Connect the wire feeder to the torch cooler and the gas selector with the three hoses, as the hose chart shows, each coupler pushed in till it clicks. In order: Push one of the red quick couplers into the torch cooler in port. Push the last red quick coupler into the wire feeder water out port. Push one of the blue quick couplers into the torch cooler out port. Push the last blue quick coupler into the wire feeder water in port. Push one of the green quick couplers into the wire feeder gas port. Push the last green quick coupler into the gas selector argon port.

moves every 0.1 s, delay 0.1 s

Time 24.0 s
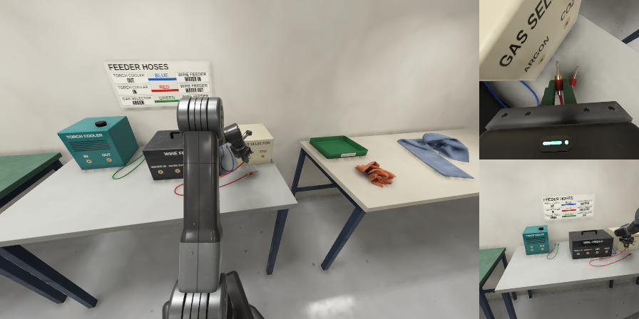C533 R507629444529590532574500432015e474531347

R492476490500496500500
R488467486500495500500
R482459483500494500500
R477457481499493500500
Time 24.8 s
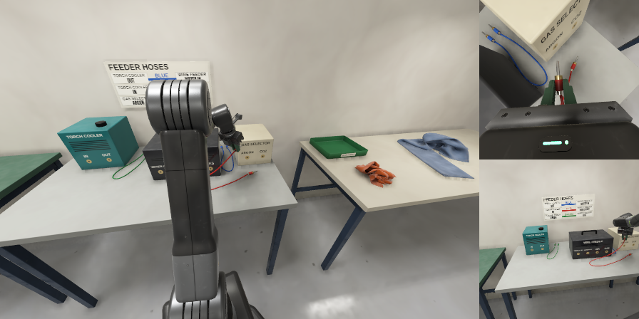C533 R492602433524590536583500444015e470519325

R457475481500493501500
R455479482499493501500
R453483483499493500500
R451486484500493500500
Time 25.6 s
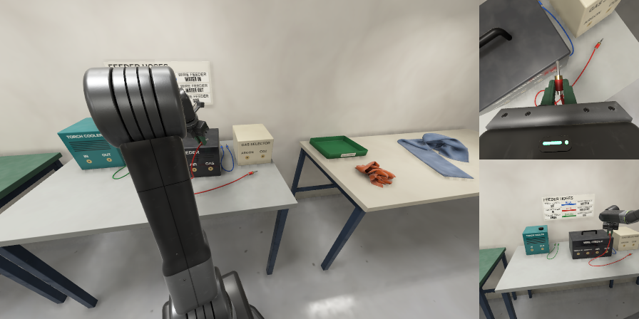C533 R452586419516590540593500463015e463514308

R450496483500493501500
R451496481500493501500
R452498478500493501500
R453500477500493501500
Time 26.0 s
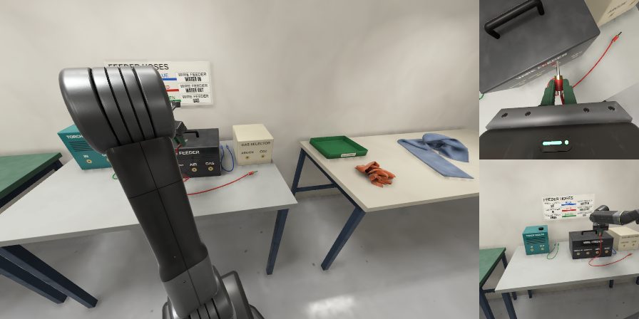C533 R430584412512591541596500473015e459514306

R455502474500493501500
R456504472499493500500
R457505470499493500500
R459507469499493501500
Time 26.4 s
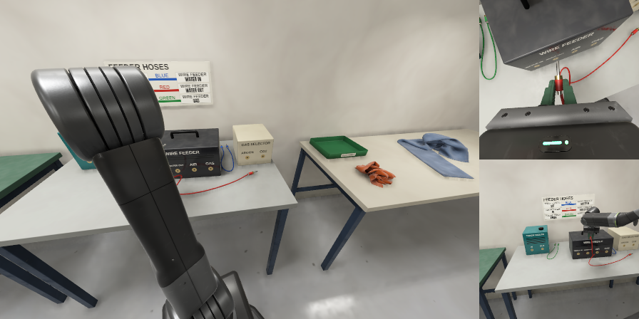C533 R409585402507591541599500483015e455514303

R461508466500493501500
R463509465500493501500
R465511463499493500500
R467513462499493500500
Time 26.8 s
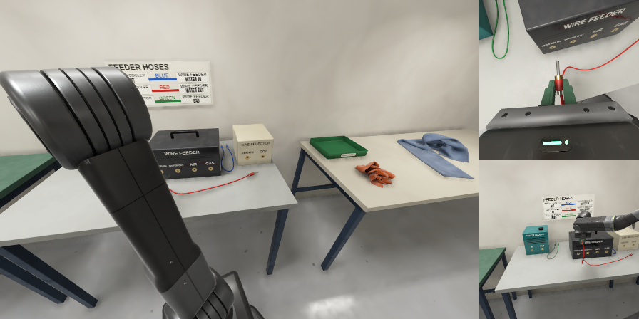C533 R391589387503591542600500494015e452514299

R469514461500493501500
R471514460500493501500
R471515459499493500500
R471515460499493500500
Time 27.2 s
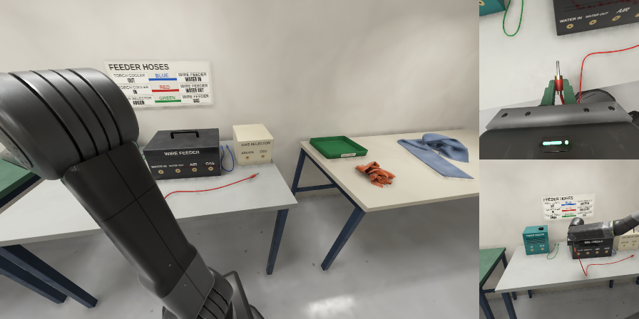C533 R377595370498591542600500504015e449514295

R471515460499493501500
R471515460499493501500
R471515460499493500500
R471515460499493500500
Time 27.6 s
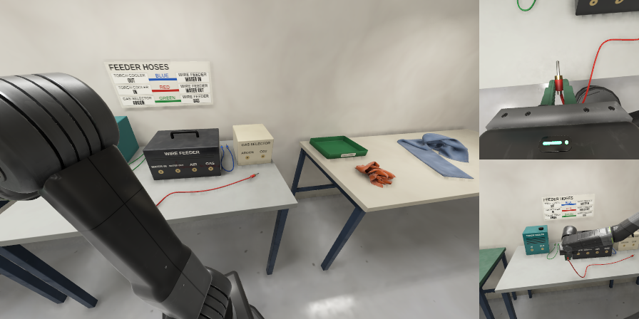C533 R363602353494591541599500515015e443515292

R471516459499493500500
R472515460500493501500
R474514464500494501500
R478511469499495500500
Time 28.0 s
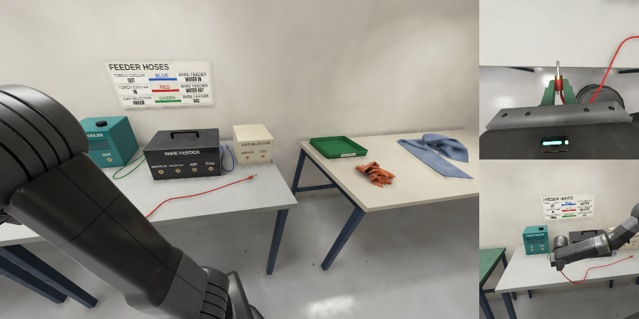C533 R350609335490591540597500525015e436518288

R484508477499496500500
R491505486
R497501494
hold
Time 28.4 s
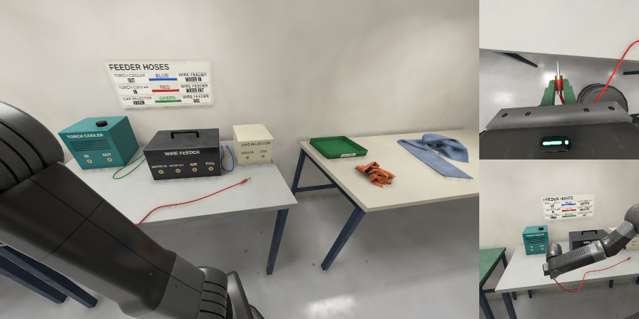C533 R342613325488591539595500530015e430520285

R501499500500499500500
hold
hold
hold
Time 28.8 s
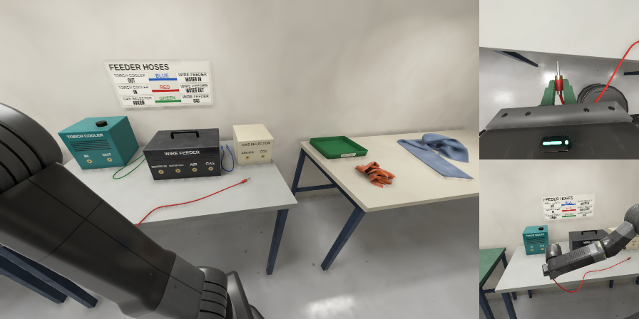C533 R342613324488591539595500531015e430520285

hold
R502500501
R503500502
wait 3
B501501500
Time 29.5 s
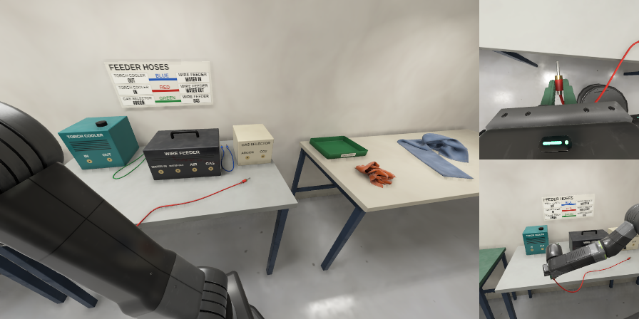C533 R342613325488591539595500531015e430520285

B505507500
B513515500
B520524500
B527532500
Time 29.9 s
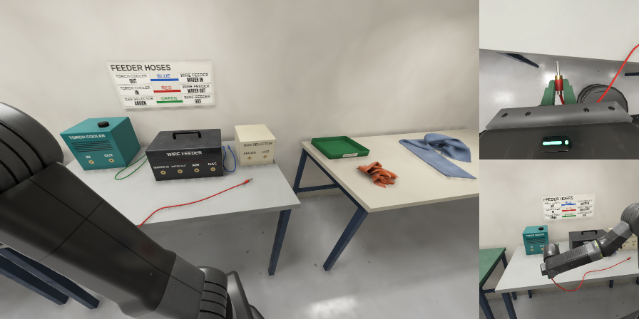C533 R342613325487591539595500531015e431520284

B532539500
B537544500
B539547500
B541549499
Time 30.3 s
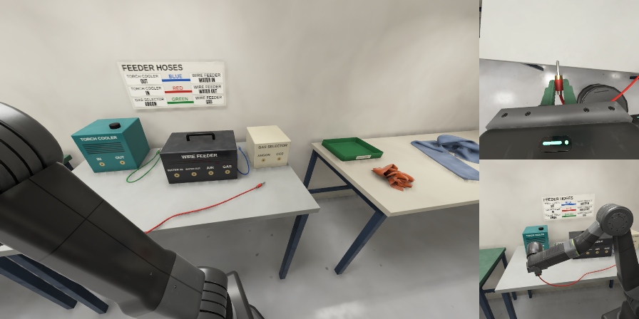C533 R342613325487591539595500531015e433520284

B541550499
B540548500
B538545500
B534540500
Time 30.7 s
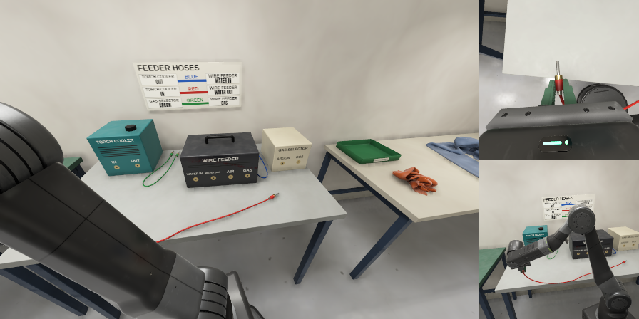C533 R342614325488591539595499531015e433520284

B529534500
B522527500
B515519500
R502498499 B508510500
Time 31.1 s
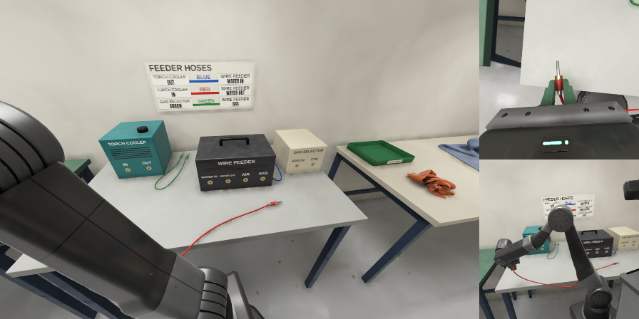C533 R342614325488591539595500531015e432520284

hold
hold
hold
hold
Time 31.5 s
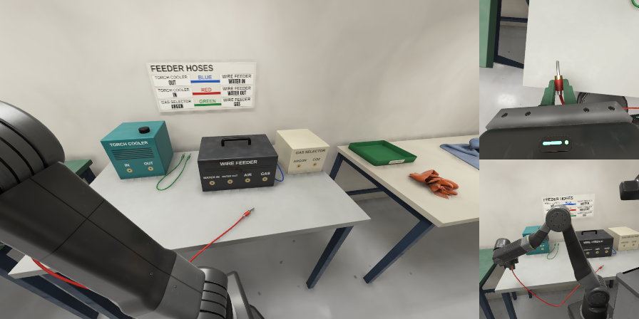C533 R342613325487591539595500531015e430520285

hold
R501499500
hold
hold
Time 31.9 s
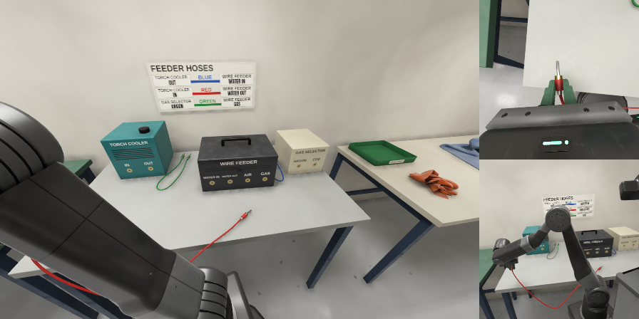C533 R342613325488591539595500531015e430520285

hold
hold
hold
hold
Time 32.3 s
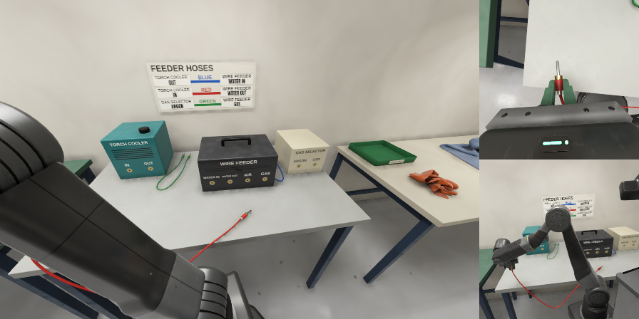C533 R342613325488591539595500531015e430520285

hold
hold
hold
hold
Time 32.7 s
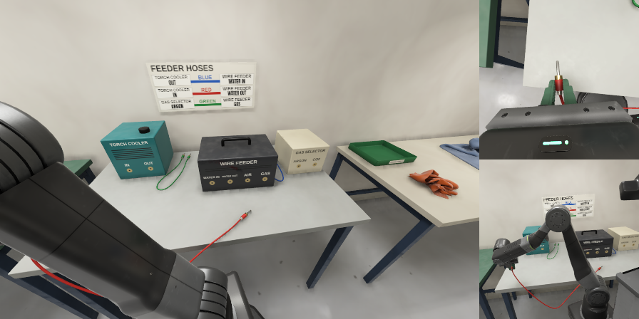C533 R342613325488591539595500531015e430520285

hold
hold
hold
hold
hold
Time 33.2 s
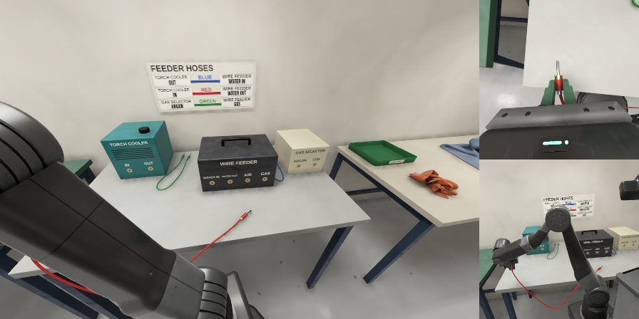C533 R342613325488591539595500531015e430520285

hold
R500500506
R499501513500501500500
R497502525500502500500
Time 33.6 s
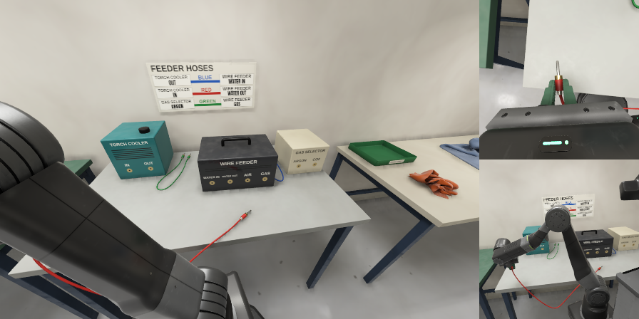C533 R342613327488591539595500531015e430520285

R495504536500502500500
R493505545500503500500
R492505549500503501500
R492506551501503501500
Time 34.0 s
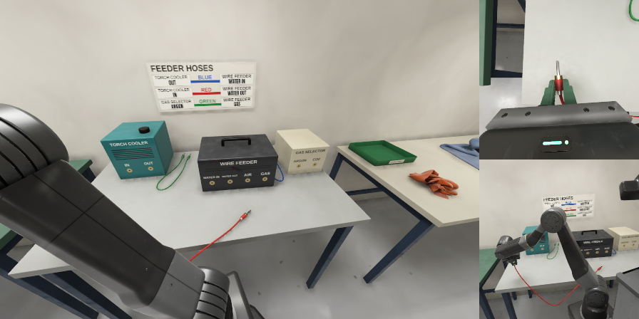C533 R339616343489592539596499527015e425523291

R493506551501503500500
R492505551501503500500
R492505551501503501500
R492505550500503501500
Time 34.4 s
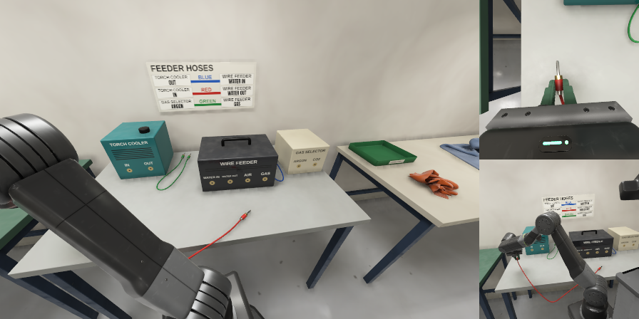C533 R335618366491591540597500523015e417529301

R492505550500504500500
R492505551501504500500
R493505550501503501500
R494504545501502501500
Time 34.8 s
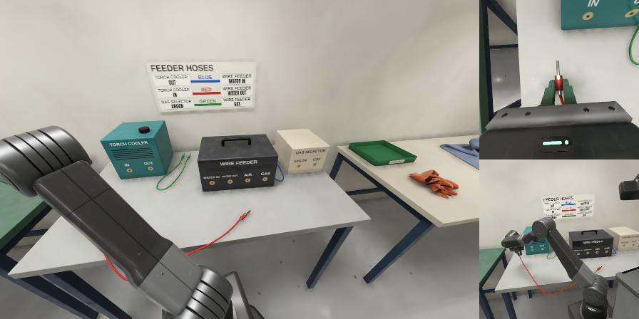C533 R332621389493591540598500518015e408538313

R494503539501502500500
R496502528501502500500
R498501518
R500499510
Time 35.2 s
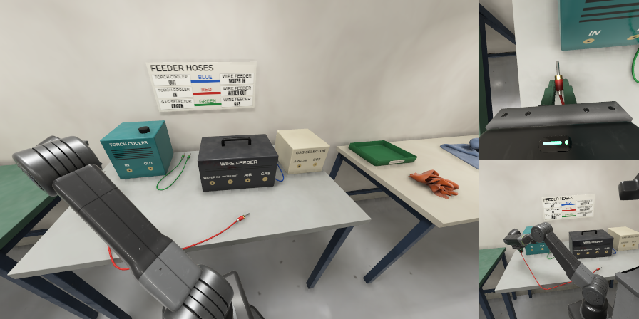C533 R329623404494591541599500515015e403548322

R500499506500501500500
R500500503
hold
R502499500
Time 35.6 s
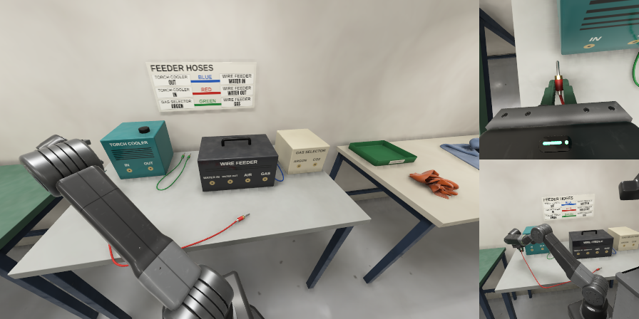C533 R329624406495591541599499514015e401550325

R502499500
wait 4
R501498499
hold
hold
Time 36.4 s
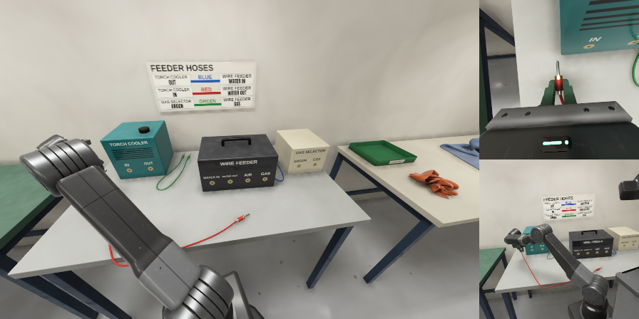C533 R329624407495591541599500514015e401550325

hold
R506501500
R512504502
R519507506
R525511508
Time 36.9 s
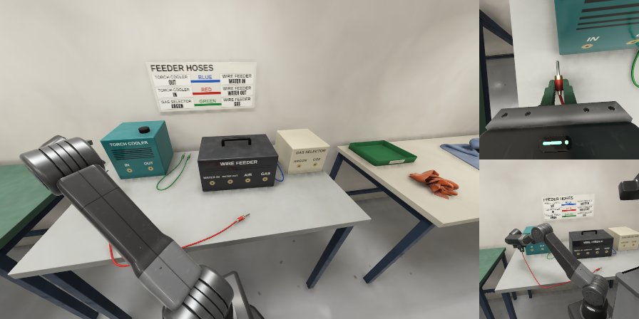C533 R331625407494591541599500514015e403549325

R529513509
R529513509
R526512509499500500500
R521509510
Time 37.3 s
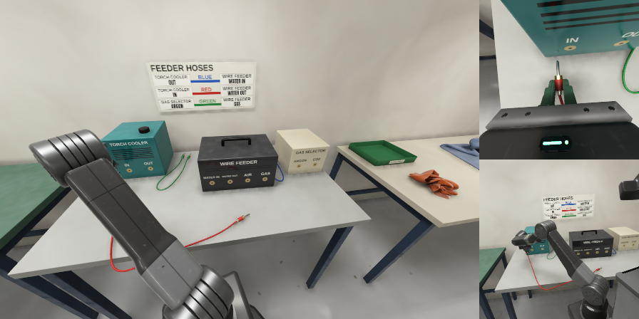C533 R342630411494591541599500514015e408545327

R512505511
R504501511
R500499510
R500499509
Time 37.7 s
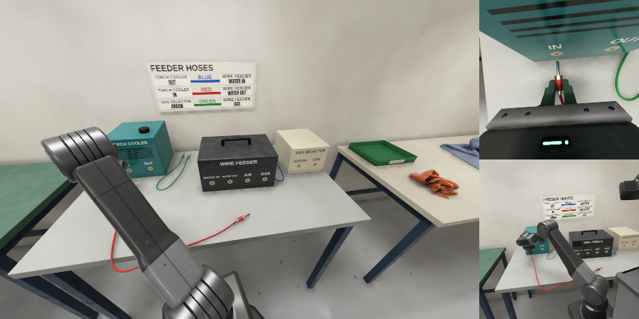C533 R348633416494591540599500514015e410545330

R500499508
R500499506
R501498503
hold
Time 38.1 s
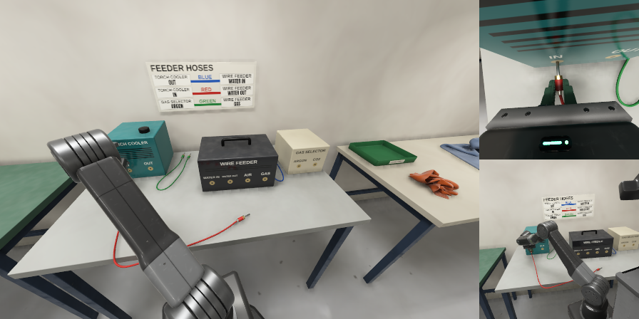C533 R347634419495592540599500514015e409548332

R501497501
hold
hold
R501497503
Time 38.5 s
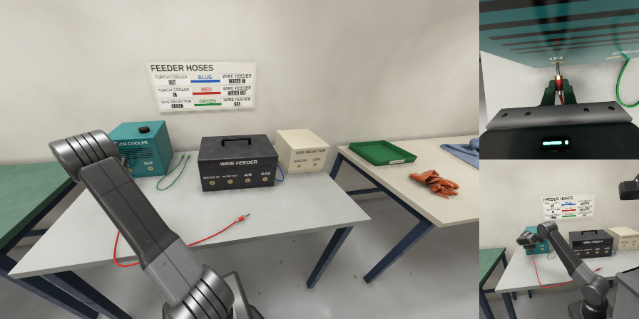C533 R347634420495592540599500514015e409548332

R500498506
R500498508502501501500
R500498509
R500498512502500500500
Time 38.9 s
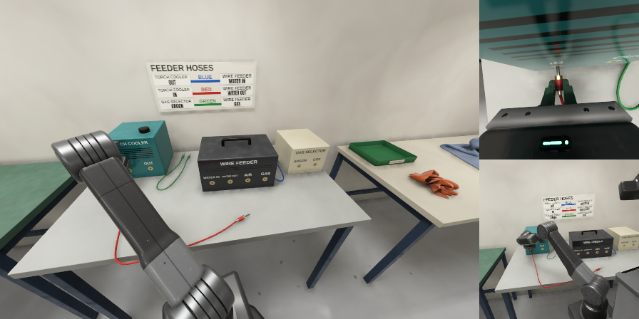C533 R347634421494592540599500514015e409549334

R499498513
R499498513
R499499515503500501500
hold
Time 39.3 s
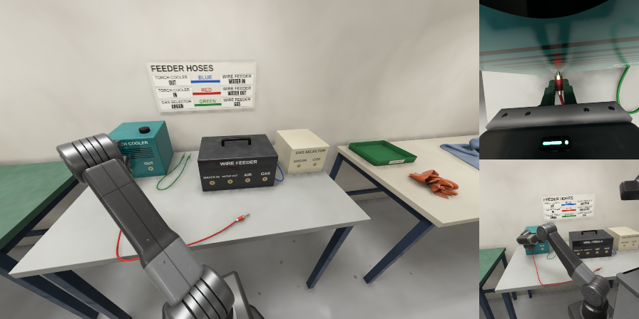C533 R346634425495592540599499514015e407552337

hold
R500498506
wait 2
R501498504501500501500
R501498502
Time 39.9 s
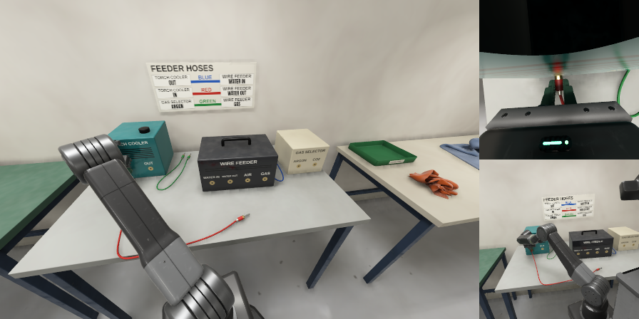C533 R346634427495591541599499514015e407553337

R501498500
R502498498500500500500
R502498498
hold
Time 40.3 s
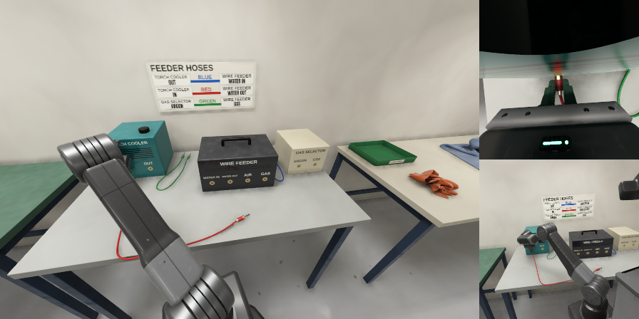C533 R346634426494591541599500514015e408552336

R502498498
hold
R502498498500500500519
hold
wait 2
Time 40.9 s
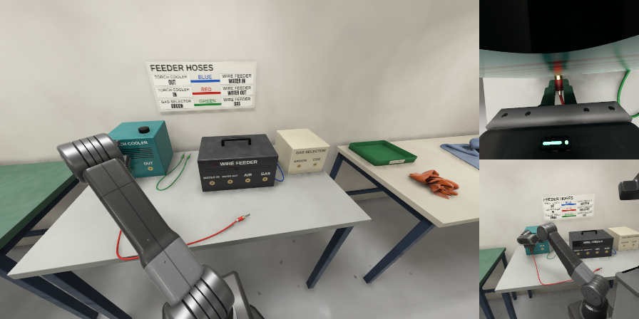C533 R346634426494591541599500514025e408552336

hold
hold
hold
hold
